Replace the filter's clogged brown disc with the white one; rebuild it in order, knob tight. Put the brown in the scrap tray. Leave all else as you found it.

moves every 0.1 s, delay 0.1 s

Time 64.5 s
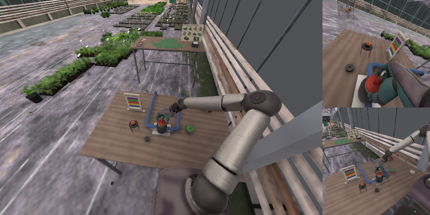C548 R502666363486596476413500549031t515514624i515576625m507544571r490540563l479539557e586566314

Ri502483497m500500497l500500498
Ri502482497m500500497r500500497l500500498
hold
Rm500500497r499501497l500501498
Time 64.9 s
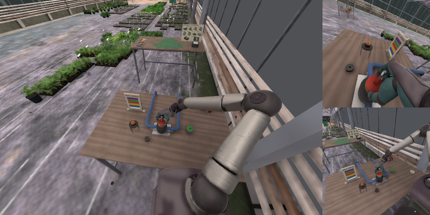C548 R502666363486596476413500549030t515515624i515577625m507544567r491540559l479540554e586566314

hold
Rm500500497l500501498
hold
R501499499m500501498r500501499l500501499
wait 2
R501491499r500502499
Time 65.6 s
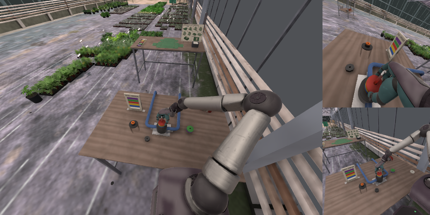C548 R502666363486596476413500549031t515515624i515577625m507545563r490542556l478541551e587566314

R501481499
R501466499
R501454499
R501446499
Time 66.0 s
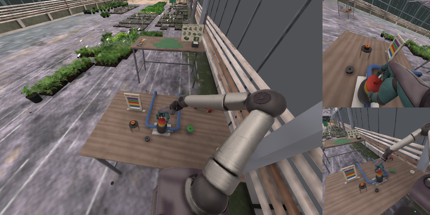C548 R502659363486596476413500549031t515515624i515577625m507545563r490543556l478542551e586564312

R501445499
R505453499500501500500
R512464498500503500500
R527482498500507500500
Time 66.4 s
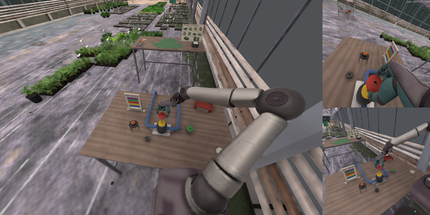C548 R503643363486596477413500550031t515515624i515577625m507545563r490543556l478542551e585555304

R541498497499509500500
R555514496499512500500
R562525496500514500500
R566532495500515500500
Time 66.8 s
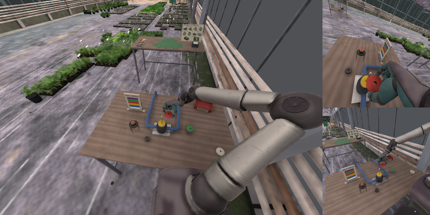C548 R516642363484596478419500559031t515515624i515577625m507545563r490543556l478542551e589552295

R566537495500516500500
R564541495500516500500
R562544495500516499500
R559546495500515499500
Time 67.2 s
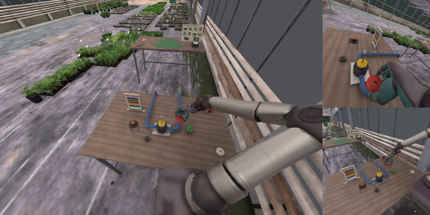C548 R536654362480596481431500572031t515515624i515577625m507545563r490543556l478542551e598556288

R556548496500515499500
R548549496500514499500
R538547497500513500500
R524538497500509500500
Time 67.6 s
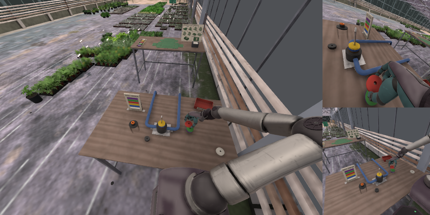C548 R553670361477596484443500582031t515515624i515577625m507545563r490543556l478542551e606564284

R512529498
R504520498500503499500
R500514499
R500508499
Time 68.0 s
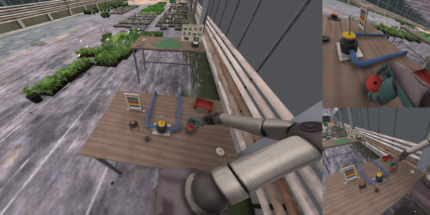C548 R558680361476596485449500586031t515515624i515577625m507545563r490543556l478542551e611571285

hold
hold
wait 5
Rt499517497
hold
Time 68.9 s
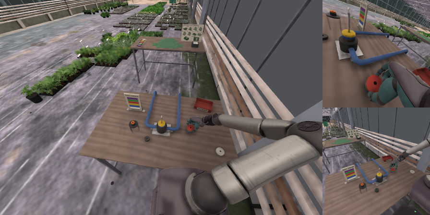C548 R558681361477596485449501586031t515515624i515577625m507545563r490543556l478542551e611572286

R499499500
hold
hold
R499500499t502517497
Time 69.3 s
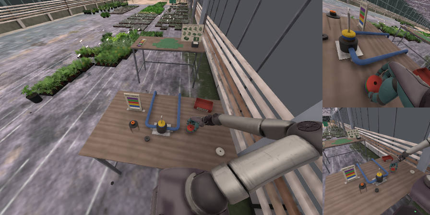C548 R558681361477596485449501586031t514515624i515577625m507545563r490543556l478542551e611572286

hold
hold
R499499499501499500500t501509499i501491499
R499499499501498500500t499500500i500501500
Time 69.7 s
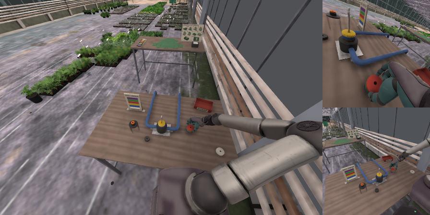C548 R558681361477596486449501586031t514515624i515577625m507545563r490543556l478542551e611572286

R500499499501499500500t499498500i500502500
R500499499500501500500t499496500i500504500
Rt500491500i500510500m500499503r500499502l500499501
R499496499t501492500m500499507r500496503l500499504
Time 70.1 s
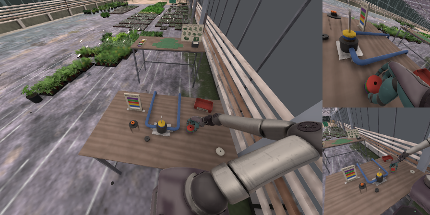C548 R558681361477596486449500586036t514512624i515580625m507545563r490543556l478542551e612573286

R499490499500500500500t501495500i500506500m500498507r500499505l500499503
R498480499500499500500t501501500i500499500m500499507r500499503l501499505
R491468500500496500500m500500505r500501505
R481458500500492500500r500499505l500500503
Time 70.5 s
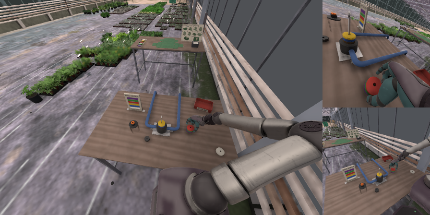C548 R557678361477596486449500586043t515506624i515587626m507543571r490541561l478540556e611571285

R468451501500489500500r500499505l500500502
R457448501500487500500m500500501r500500502
R449448502500486500500r500500501
R444449502500485500500l501500501
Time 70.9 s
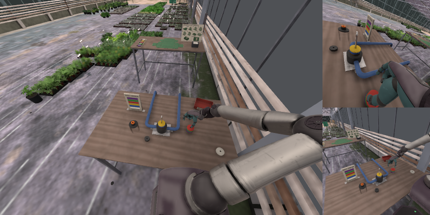C548 R548662361479596483439500579042t515507624i515586626m507543574r490540565l478540558e605562284

R442452502500485500500
R440454501500485500500
R437458501500485501500l500499501e476488518
R436462501500485501500
